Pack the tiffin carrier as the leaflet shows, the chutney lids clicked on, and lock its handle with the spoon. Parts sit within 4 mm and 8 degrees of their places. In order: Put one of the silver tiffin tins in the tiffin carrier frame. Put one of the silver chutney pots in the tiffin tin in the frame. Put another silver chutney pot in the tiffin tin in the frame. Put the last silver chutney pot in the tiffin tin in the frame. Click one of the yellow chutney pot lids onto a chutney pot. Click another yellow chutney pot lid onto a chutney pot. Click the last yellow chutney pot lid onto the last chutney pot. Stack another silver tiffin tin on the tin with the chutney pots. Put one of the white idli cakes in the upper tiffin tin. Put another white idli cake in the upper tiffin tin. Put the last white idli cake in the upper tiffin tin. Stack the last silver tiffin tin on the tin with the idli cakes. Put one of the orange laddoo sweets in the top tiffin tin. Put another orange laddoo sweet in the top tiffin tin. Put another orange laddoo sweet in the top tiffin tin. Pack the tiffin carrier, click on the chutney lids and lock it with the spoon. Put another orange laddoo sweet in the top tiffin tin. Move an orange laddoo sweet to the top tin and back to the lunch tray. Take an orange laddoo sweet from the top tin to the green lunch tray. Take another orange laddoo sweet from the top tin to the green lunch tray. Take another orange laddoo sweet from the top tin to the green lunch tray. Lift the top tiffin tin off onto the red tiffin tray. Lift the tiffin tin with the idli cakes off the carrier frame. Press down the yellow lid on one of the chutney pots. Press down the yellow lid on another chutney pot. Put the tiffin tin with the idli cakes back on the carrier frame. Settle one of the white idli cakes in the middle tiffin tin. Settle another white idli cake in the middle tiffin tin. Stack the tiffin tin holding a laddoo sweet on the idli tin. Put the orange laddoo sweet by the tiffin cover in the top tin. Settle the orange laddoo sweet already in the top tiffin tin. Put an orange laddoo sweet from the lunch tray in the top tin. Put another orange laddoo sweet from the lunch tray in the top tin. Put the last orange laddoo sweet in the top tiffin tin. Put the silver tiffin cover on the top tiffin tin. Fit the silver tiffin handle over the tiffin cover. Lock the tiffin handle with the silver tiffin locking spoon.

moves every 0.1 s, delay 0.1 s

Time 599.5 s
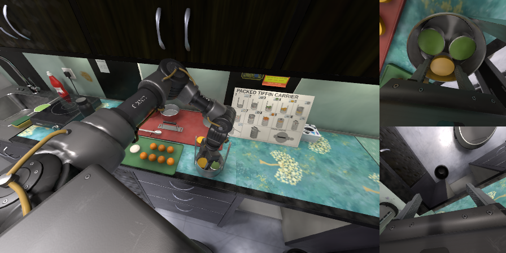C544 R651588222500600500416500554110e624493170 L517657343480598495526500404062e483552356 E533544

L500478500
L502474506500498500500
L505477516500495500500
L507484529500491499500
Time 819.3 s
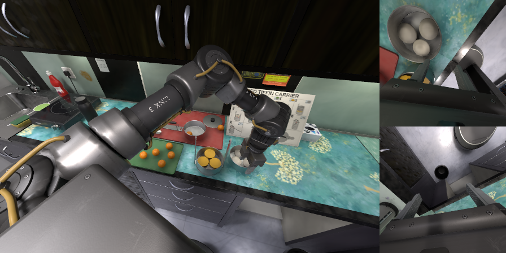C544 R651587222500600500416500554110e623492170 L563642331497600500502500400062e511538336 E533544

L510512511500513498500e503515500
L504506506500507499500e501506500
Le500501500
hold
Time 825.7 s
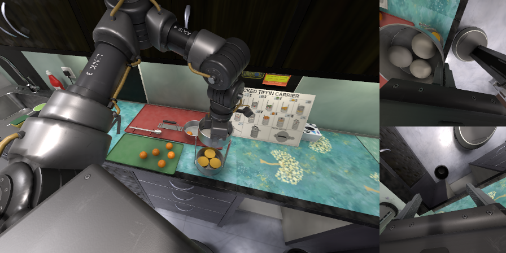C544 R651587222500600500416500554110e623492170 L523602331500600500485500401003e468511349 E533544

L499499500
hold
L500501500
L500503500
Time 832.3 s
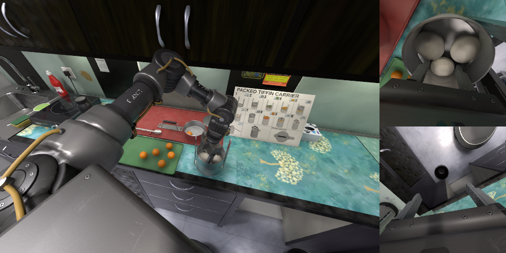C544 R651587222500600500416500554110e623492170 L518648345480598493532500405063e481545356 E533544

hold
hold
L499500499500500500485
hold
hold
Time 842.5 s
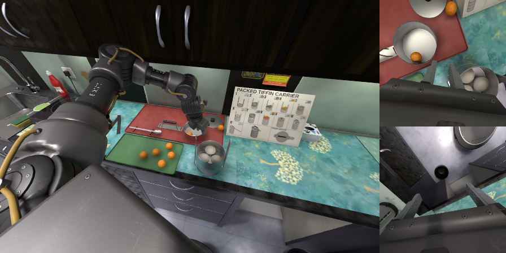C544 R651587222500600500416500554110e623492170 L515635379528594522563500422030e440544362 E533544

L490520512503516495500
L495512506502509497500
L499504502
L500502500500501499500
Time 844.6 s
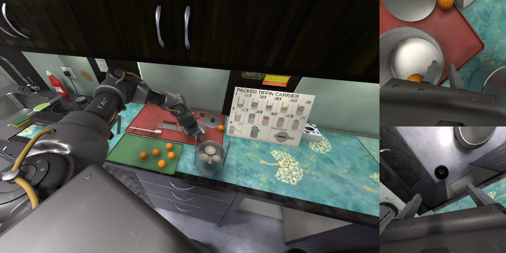C544 R651587222500600500416500554110e623492170 L516657387540590519543500410030e438560362 E533544

hold
hold
hold
hold
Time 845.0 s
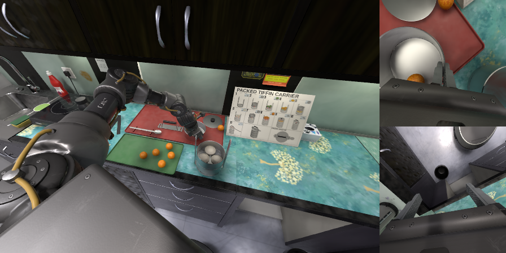C544 R651587222500600500416500554110e623492170 L517657387540590519543500410004e438560362 E533544

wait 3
L499498500
L499495500
L499487500
L500478499
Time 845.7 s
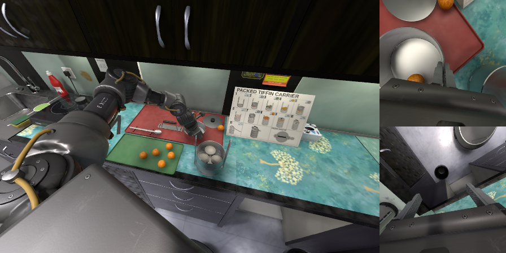C544 R651587222500600500416500554110e623492170 L516657387540590518543499410004e438560362 E533544

L497468494501498500500
L494460489500496500500
L491455485500496500500
L490452483500495501500e486469496
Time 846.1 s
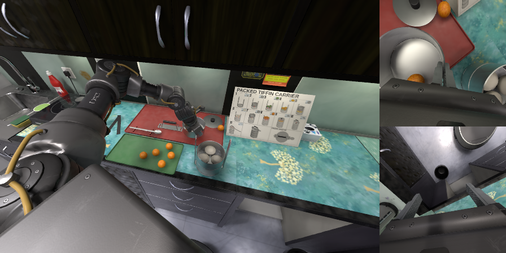C544 R651587222500600500416500554110e623492170 L515644384539590520546499411004e434554362 E533544

L491451482500495501500e487468495
L492450482500495501500e489467494
L492450483500496500500e488467492
L491450483500496500500
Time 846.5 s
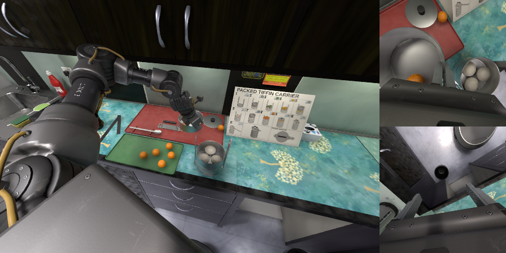C544 R651587222500600500416500554110e623492170 L511625378538590522552500414004e428542360 E533544

L491451483500496501500
L491453484500495501500
L492459486500496501500
L494467488500497500500
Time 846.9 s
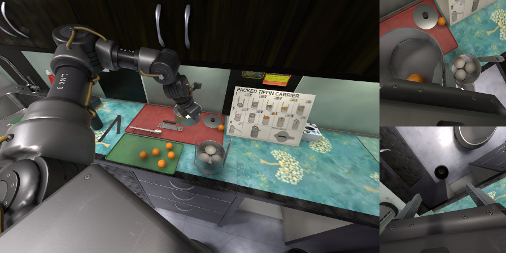C544 R651586222500600500416500554110e623492170 L508607371536590524557500418004e424530357 E533544

L496478492501498500500
L498488496
L499495499500499501500
L500498500
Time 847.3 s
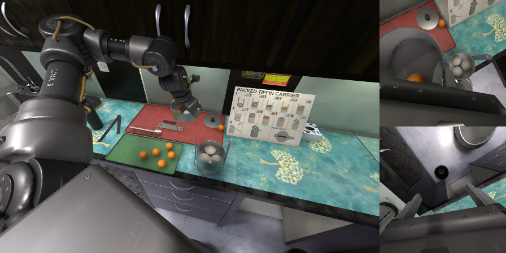C544 R651586222500600500416500554110e623492170 L506599369536590526559500419004e422524354 E533544

hold
hold
hold
Re503497500 L502499497
L506499493
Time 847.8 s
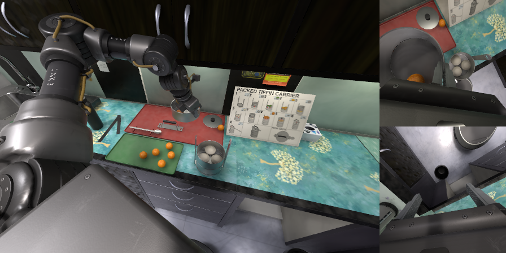C544 R651586222500600500416500554110e623492170 L507599369535590526559500419004e423524354 E533544

L514499484
L522500475
L529499468
L532499464
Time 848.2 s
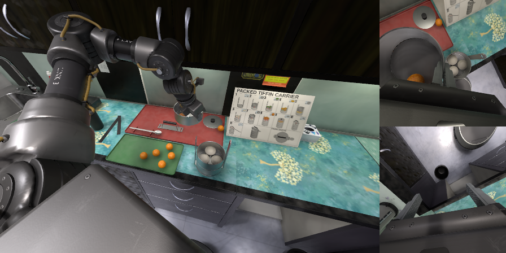C544 R651588222500600500416500554110e624493170 L511600363535590525559500419004e429523355 E533544

L532500463e548484499
L532500463e551484496
L532500464e552485493
L531502464e553489491
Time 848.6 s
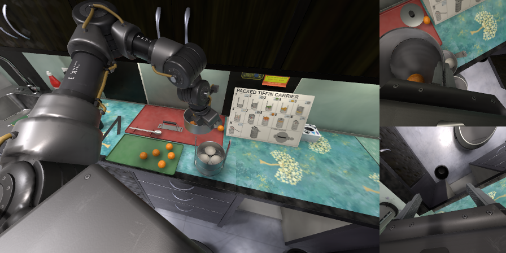C544 R651588222500600500416500554110e624493170 L523601350535590526559500419004e447517355 E533544

L529505467e550492490
L524508472e544497491
L515514483e531505496
L506520492e519513501
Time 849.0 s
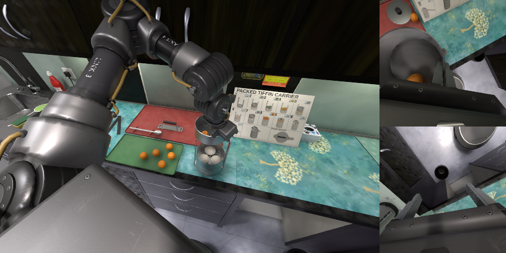C544 R651588222500600500416500554110e623493171 L535603337535590526559500419004e466514352 E533544

L500529499e513521505
L499534501
L499539500
L500541499501500500500
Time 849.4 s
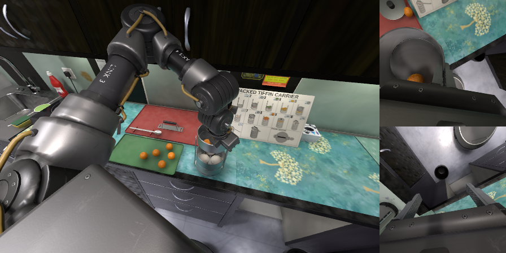C544 R651588222500600500416500554110e624493170 L536613335535590525559500419004e472522353 E533544

L500537499
L499532500
L499523500
L499516500
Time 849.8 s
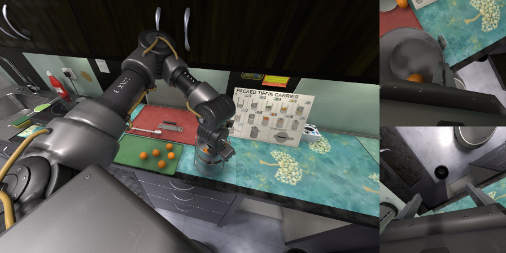C544 R651588222500600500416500554110e623493170 L536627335535590526559500419004e476534356 E533544

L500509500
L500506500
hold
hold
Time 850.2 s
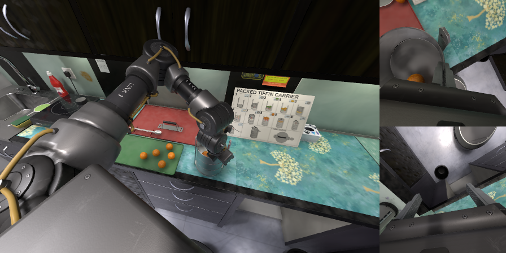C544 R651588222500600500416500554110e624493170 L536632335535590526559501419004e477539357 E533544

hold
L499501500500500500522
hold
hold
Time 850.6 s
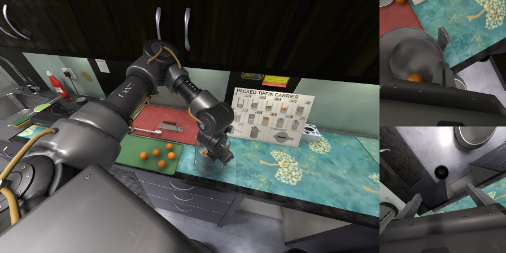C544 R651588222500600500416500554110e624493170 L536632335535590526559500419004e477539357 E533544

hold
L500500500
hold
hold
L500497500
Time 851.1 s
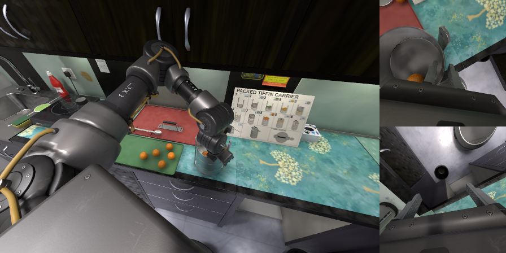C544 R651588222500600500416500554110e624493170 L536633335535590526559501419026e477539357 E533544

L500492500
L500484500e497483498
L499478500e496479497
L498473503500501499500e489475497
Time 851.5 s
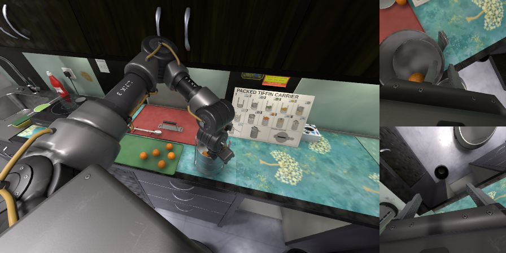C544 R651588222500600500416500554110e624493170 L536629335535590526559500419026e477537356 E533544

L497470509501502498500e480477500
L493469523503504496500
L490470537504506494500
L491480550505508493500
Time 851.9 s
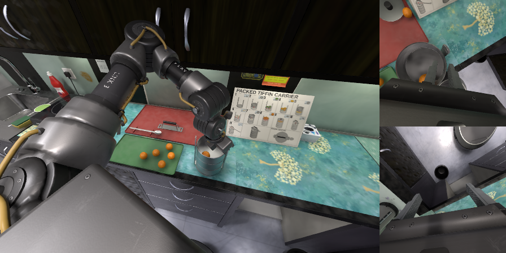C544 R651588222500600500416500554110e623493171 L535617341539588527556500417026e469528357 E533544

L496491557507510492500
L502505560511509494500
L507515559514506496500e475529506
L510524556515505497500e488532505
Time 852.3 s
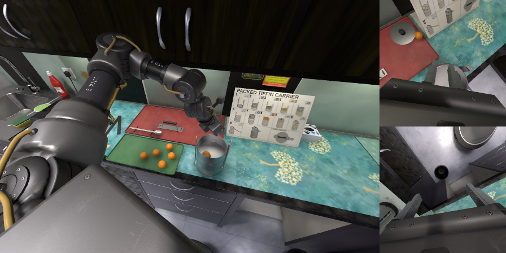C544 R651588222500600500416500554110e624493170 L534615362550581531546505411026e447535361 E533544

L511530554514506497500e489534504
L509535550512508496500
L507538548510511496500
L506541545507514496500
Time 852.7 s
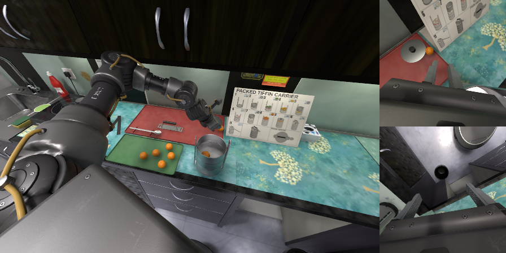C544 R651588222500600500416500554110e623493171 L537626382556573539539519410026e441547363 E533544

L508541543505516496500
L509543540504518496500
L510542537503519497500
L508538531501518497500
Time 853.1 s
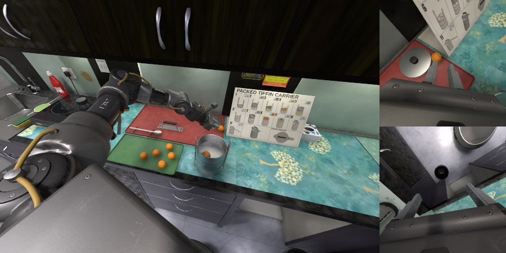C544 R651588222500600500416500554110e624493170 L540642399566568531520524405026e441561362 E533544

L507531525500515498500
L504521516500510499500
L503512508500506499500
hold
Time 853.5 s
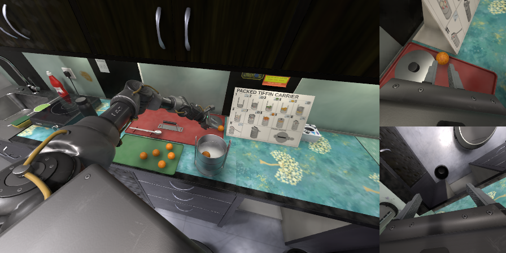C544 R651588222500600500416500554110e624493170 L542653408572567519503524403026e449571361 E533544

L501502500
hold
hold
hold
hold
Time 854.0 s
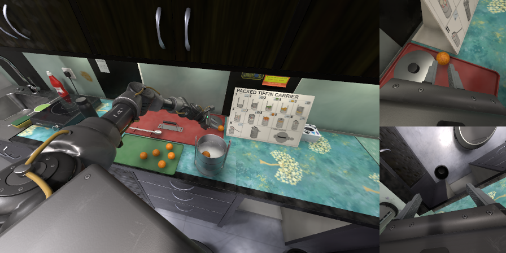C544 R651588222500600500416500554110e624493170 L543653408573566518502524403026e451573361 E533544

L500500500500500500522
hold
hold
hold
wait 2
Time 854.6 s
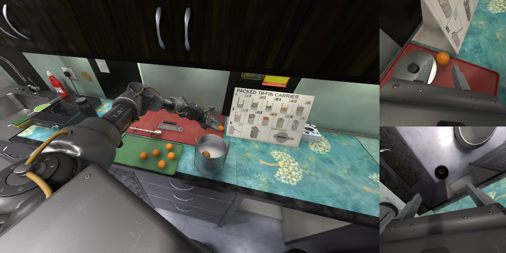C544 R651588222500600500416500554110e624493170 L543653408573566518502524403048e451573361 E533544

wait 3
L502502500
L505505501
L510509502
L514512503
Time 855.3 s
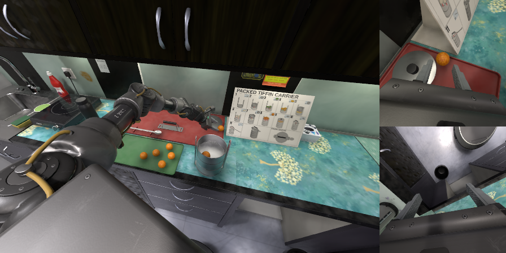C544 R651588222500600500416500554110e624493170 L544655409573566517502524403048e452574361 E533544

L517514503
L516514503
L512511503
L508507502
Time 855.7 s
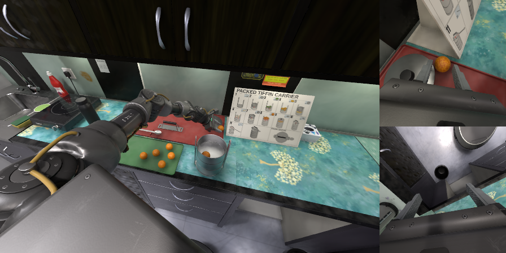C544 R651588222500600500416500554110e624493170 L550660410573566517501524403048e460579359 E533544

L503503501
hold
hold
L500500500
hold
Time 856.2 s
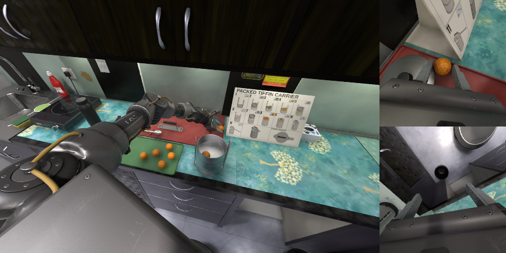C544 R651588222500600500416500554110e624493170 L551661410573566518502524403048e463581358 E533544

L500500500500500500486
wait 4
L500500500500500500494
L500498500
L500496500
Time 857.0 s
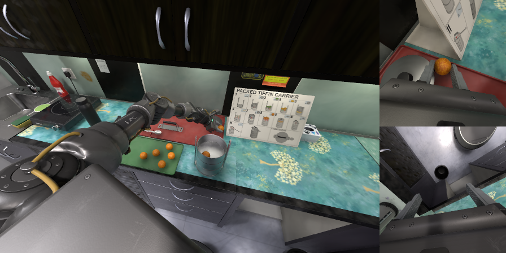C544 R651588222500600500416500554110e624493170 L551661410573566518502524403039e463581358 E533544

L499491500501500501500
L498485500
L495484500502500504500
L489488500503500509500
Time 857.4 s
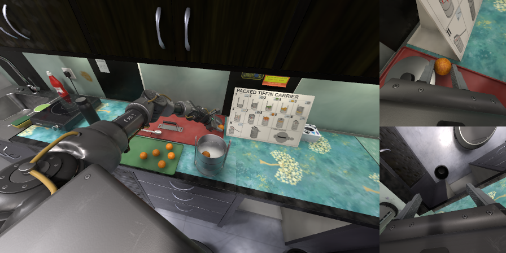C544 R651588222500600500416500554110e624493170 L551658410572567518502525403039e462578359 E533544

L483492500505501514500
L478493500506501517500
L476495500507502519500
L474495500507502521500
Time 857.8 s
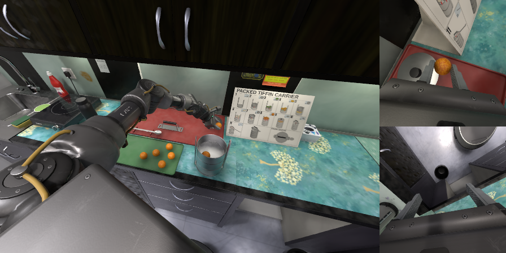C544 R651588222500600500416500554110e624493170 L546655410561576522497530405039e460569361 E533544

L475496499507502521500
L475496500507502521500e512481500
L475498500507502521500e510488498
L475498500507503521500e509495498
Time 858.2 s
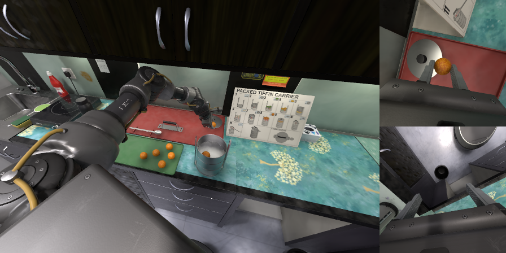C544 R651588222500600500416500554110e624493170 L536653410540587529485537408039e463559362 E533544

L474499499507503521500e512495498
L475499499506503520500e515497498
L476500499506502520500e516498496
L476500499507502521500e519500495
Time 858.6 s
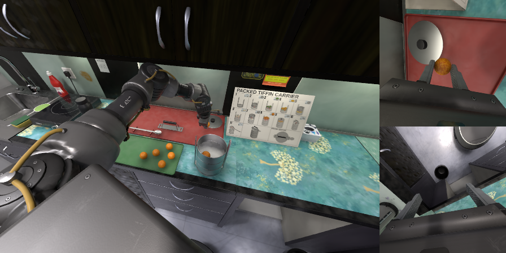C544 R651588222500600500416500554110e624493170 L526652410517592536471539413039e467556361 E533544

Re500501500 L475501500507502521500e520504495
L476502500507502521500e519506494
L475504499506502521500e519511494
L475503499506502520500e522508493
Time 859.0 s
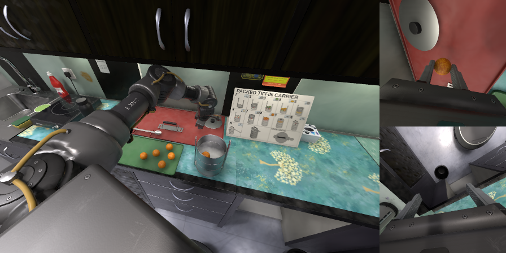C544 R651588222500600500416500554110e624493171 L516653410494590544458537417039e473558359 E533544

L477505499505502519500
L480503500505501517500
L486503499503500513500
L492502500502500508500
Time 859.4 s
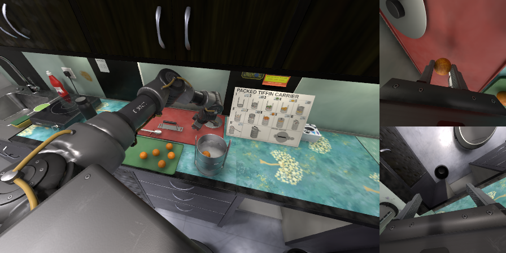C544 R651587222500600500416500554110e623493170 L507654410473582550447531421039e481560357 E533544

L496502500
hold
hold
hold
